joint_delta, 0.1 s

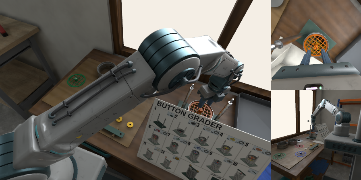R joints 46 58 9 67 -9 55 -73, 550 -428 155, 0 0 -100, 60 -80 0, 36. Torso joints 588. Base. Camera 59 -264 753, 59 21 -78, 35 -94 2

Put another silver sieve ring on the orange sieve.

R502454505490505557497500 B500500500
